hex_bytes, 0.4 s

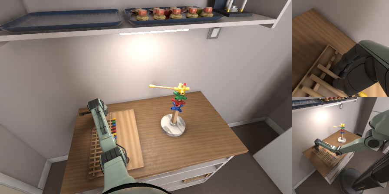R -330 793 594, 4 99 -15, -21 15 97, 5, tips 19 41 149, 31 66 150, 8 66 149, -13 48 73. Base. Head -11 43. Camera 821, 0 68 73, 100 0 0

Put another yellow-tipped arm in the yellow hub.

8017F17C4800800800FFF8008008008008008008008008008008117D9800800800800800
